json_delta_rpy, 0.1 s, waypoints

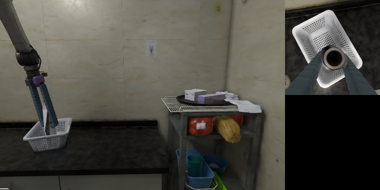R 625 -486 151, 10 -18 -98, -88 -47 0, 49. Camera -461 -223 489, 69 -71 -17, -72 -69 -1

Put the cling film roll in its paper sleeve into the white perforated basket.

{"arm": {"position": {"x": 0.6, "y": 0.1, "z": -0.4}, "grip": 0.47}}
